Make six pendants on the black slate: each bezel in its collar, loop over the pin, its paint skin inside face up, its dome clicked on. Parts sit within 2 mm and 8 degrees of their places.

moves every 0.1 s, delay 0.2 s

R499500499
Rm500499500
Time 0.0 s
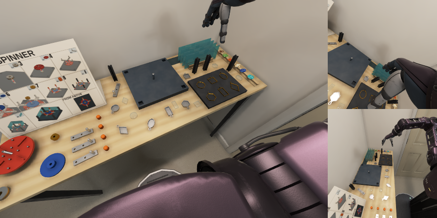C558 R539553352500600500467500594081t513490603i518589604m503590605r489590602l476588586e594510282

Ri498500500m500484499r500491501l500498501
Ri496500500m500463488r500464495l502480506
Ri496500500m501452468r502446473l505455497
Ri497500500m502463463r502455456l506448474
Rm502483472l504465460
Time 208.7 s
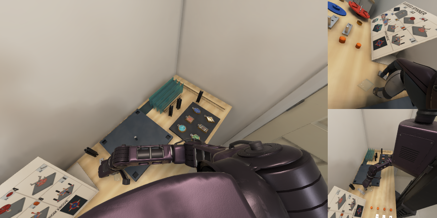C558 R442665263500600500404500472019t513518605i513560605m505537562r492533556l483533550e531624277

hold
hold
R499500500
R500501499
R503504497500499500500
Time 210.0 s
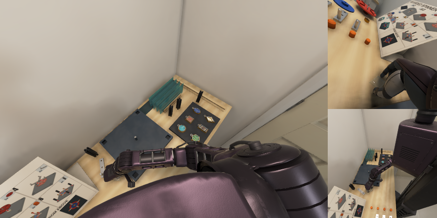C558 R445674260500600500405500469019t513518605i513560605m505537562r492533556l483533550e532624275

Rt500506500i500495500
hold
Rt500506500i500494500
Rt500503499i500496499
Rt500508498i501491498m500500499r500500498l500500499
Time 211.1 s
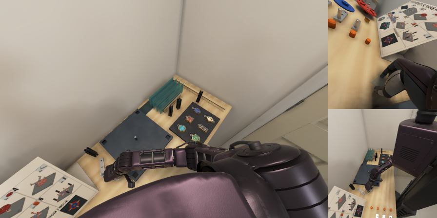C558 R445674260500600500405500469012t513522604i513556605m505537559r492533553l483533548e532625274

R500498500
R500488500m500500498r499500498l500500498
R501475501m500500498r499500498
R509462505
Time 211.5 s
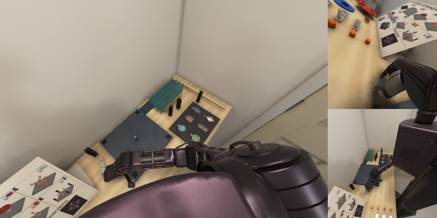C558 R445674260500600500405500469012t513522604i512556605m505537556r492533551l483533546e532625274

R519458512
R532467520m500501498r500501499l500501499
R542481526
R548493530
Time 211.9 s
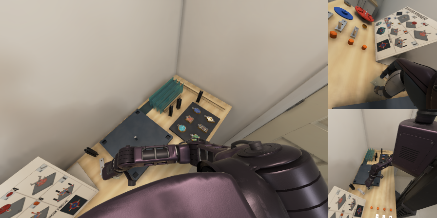C558 R449661263500600500405500469012t513522604i512556605m505537554r492533549l482533544e536623278

R550498531
R550501531
R549501530500501499500
R548501530
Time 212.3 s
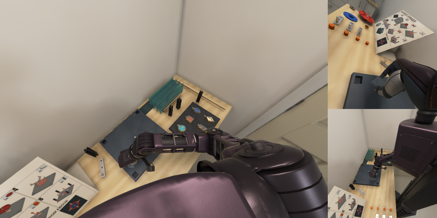C558 R466656274500600500405500469013t513522604i512556605m505538552r492534548l482534544e554618286

R549501530
R548502530
R549501531
R548501531500501500500
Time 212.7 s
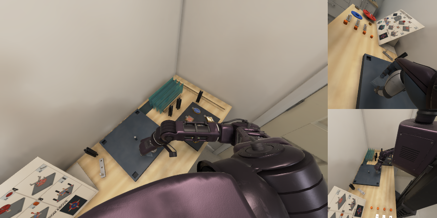C558 R486656286500600500405500470013t513522604i512556605m505538552r492534548l482534544e573607289

R548501530t501516496r500501499l500501499
R549501530
R549501530
R549501530
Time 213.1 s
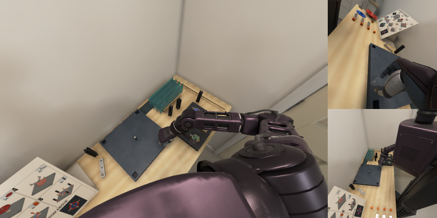C558 R506657298500600500404500471013t513522604i512556605m505538552r492534548l482534543e588594290

R548501530
R548500530500501500500
R548501529
R548501529r500501500
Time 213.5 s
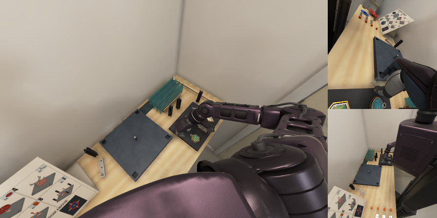C558 R526657311500600500404500471013t512522604i512556605m505538552r492535547l482535543e596583288

R549501530
R548501530500500499500
R548502530
R545504528500501499500
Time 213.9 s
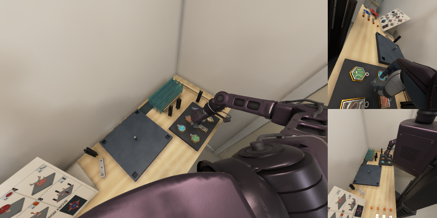C558 R545658323499600500404499472013t512522604i512556605m505538552r492535547l482535543e599579287

R540508525
R530511518
R519512512
R508509506
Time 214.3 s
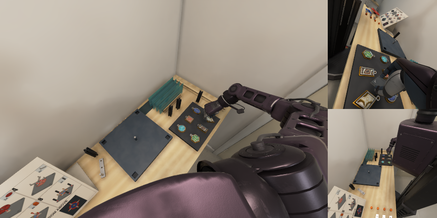C558 R562659333500600500404500473013t512522604i512556605m505538552r492536547l482535543e597581289

hold
hold
hold
R499507498
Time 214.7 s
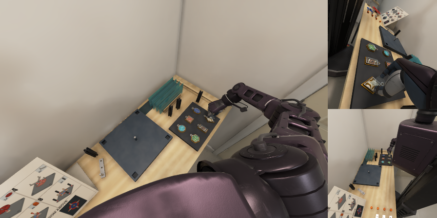C558 R569663338500600500404500473013t512522604i512556605m505538552r492536547l482535543e593585291

R500514497500499500500
R499515497
R499510498
R499505499
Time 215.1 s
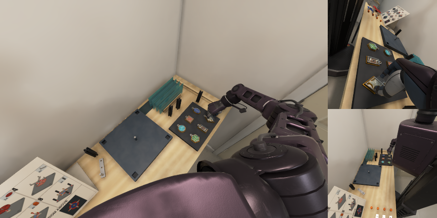C558 R569666338500600500404500473013t512522604i512556605m505538552r492536547l482535543e592587292

Rt501512497i502488497
Rt501504499i501496499
Rt500499500i500501500
Rt500497500i500503500
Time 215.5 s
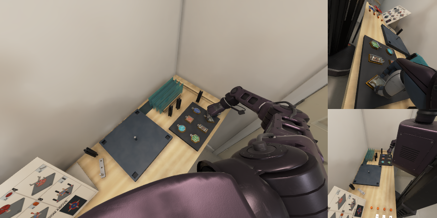C558 R570669337500600500404500472013t512522604i512556605m505538552r492536547l482535543e590589292

Rt500497500i500503500
hold
Rm500499502r500500501l500500501
Rm500499506l500499503
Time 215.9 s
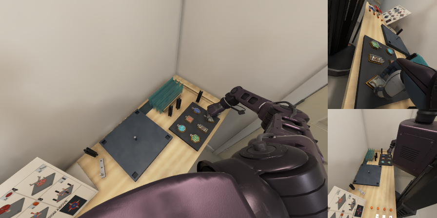C558 R570669337500600500404500472018t512518604i512560605m505538552r492536547l482535543e590588292

R499498500m500499507r500499505l500498505
R498491500m500499506r500499503
R498484502m500500504l500500503e507489501
R498482503m500500503r500500502l500500502e507487502
R498485504
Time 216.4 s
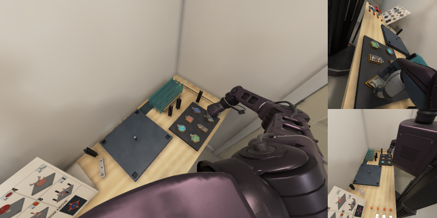C558 R569667338500600500404500472018t512518604i513561605m505537559r492535551l482533547e591588292

R498490503
Rm500500501r500500502l501500501
hold
hold
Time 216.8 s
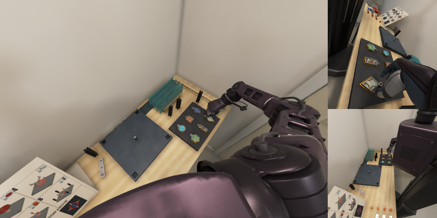C558 R569662339500600500404500472018t512518604i513561605m505536561r492535553l482533549e593584292

Rt504502500i500503500m500500501l500500501
Rt524513498i500514500m500500512r500498505
Rt541531488i503540492m498524538r498506528l500499511
Rt541546474i507550481m497568538r494540546l493518534
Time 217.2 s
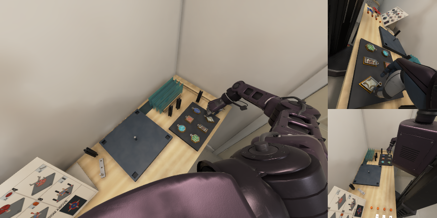C558 R569661339500600500404500472018t514519604i513562605m505536563r492535554l482533550e593584292

Rt519554463i507541480m499586515r492578530l484554532
Rt496545466i507522485m501569491r494578505l483568512
Rt490526480i504508493r499551485l488552493
Rt493508494i502499501m500508494l496521489
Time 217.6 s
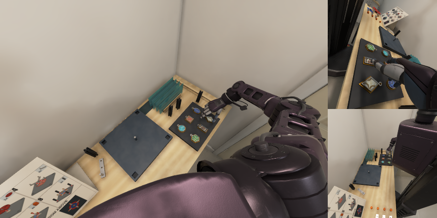C558 R569662339500600500404500472029t561569576i519613589m503607602r485585602l473562588e593584292

Rt498495505i496481515m499483509r501497502l500503497
Rt494482511i492454522m499443512r502463514l502484508
Rt485471510i493433517m501418485r505427499l510450505
Rt474463502i497443507m502433463r506426468l514438484
